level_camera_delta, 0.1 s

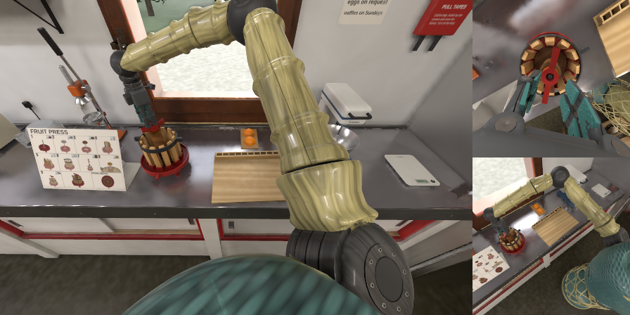R -390 447 683, 1 100 1, 67 0 -74, 46. Base. Head -40 45. Camera 753, 0 71 71, 100 0 0

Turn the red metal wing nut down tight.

R503501510500500500511 B500500500 E500500
